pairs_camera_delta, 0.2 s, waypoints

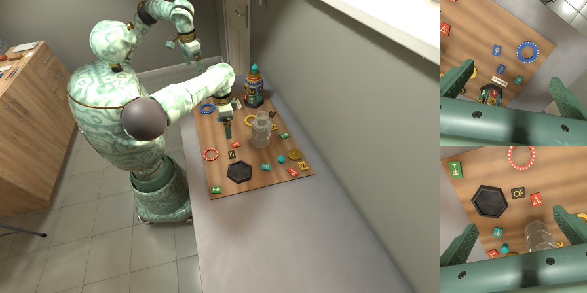R 20 -83 778, 10 62 77, -20 -75 63, 110. L -114 -349 885, 11 62 78, -52 -63 57, 110. Base. Camera 787, -11 -62 -78

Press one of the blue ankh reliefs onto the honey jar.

R: position x=+0 y=+0 z=+0 | L: position x=+0 y=+0 z=+0 | base forward=+3 left=-26 turn_left=+3.9
